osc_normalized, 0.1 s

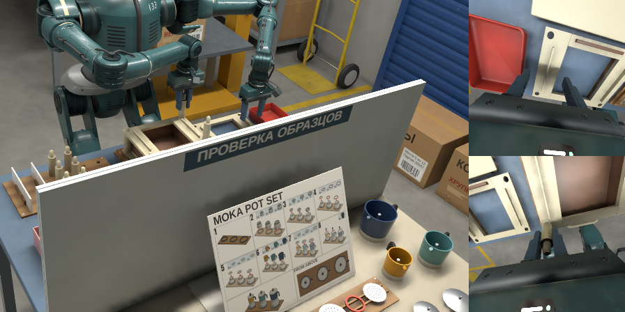R 288 99 138, 0 -1 -100, 0 -100 1, 21. L 334 363 61, 0 0 -100, 1 -100 0, 64. Base. Camera 1571 -776 1067, -61 54 -58, 58 80 14

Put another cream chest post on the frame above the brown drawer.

[0.000, 0.000, -0.004, 0.000, 0.000, 0.000, 0.77, 0.000, 0.000, 0.000, 0.000, 0.000, 0.000, -0.17, 0.000, 0.000, 0.000]
